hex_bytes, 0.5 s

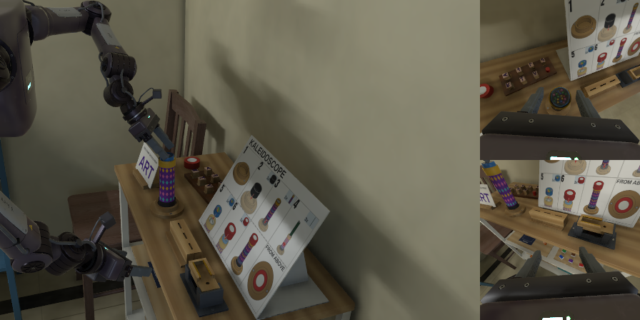R -198 726 917, 51 57 64, 78 0 -63, 76. L -173 617 1302, 64 77 -5, -7 0 -100, 64. Base. Camera 818, 3 44 90, 100 -6 0

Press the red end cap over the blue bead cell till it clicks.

8027FD8018008008005028673807DA9177DD6A8418800800800
